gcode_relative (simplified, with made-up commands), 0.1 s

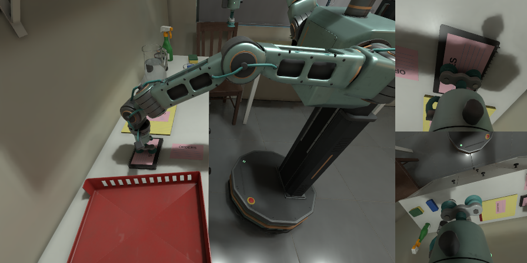R 408 -214 345, 0 0 -100, 0 100 0, 40. L 717 250 18, -1 1 -100, 100 1 -1, 0. Camera 515 681 545, 2 -72 -69, -100 -5 3

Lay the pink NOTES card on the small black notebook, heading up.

T2 G91 G1 X-0.2 Y0.0 Z-0.6 A0.1 B0.2 C-0.1 S0.0
